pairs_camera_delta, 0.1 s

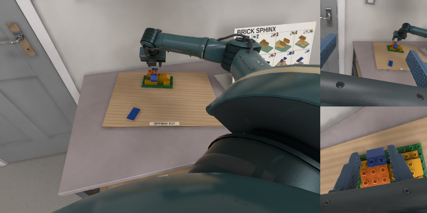R -27 -212 742, 3 14 99, 100 5 -4, 43. L -369 72 12, 10 -67 73, 99 11 -4, 110. Base. Head -44 47. Camera 493, 0 -69 -73

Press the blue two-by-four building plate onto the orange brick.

R: position x=-9 y=+8 z=-27 rotation rx=-1.0 ry=-4.8 rz=-5.1 grip=+40 | L: position x=+0 y=+0 z=+0 | base forward=+0 left=+0 turn_left=+0.0 | head pan=+0.1 tilt=+0.0
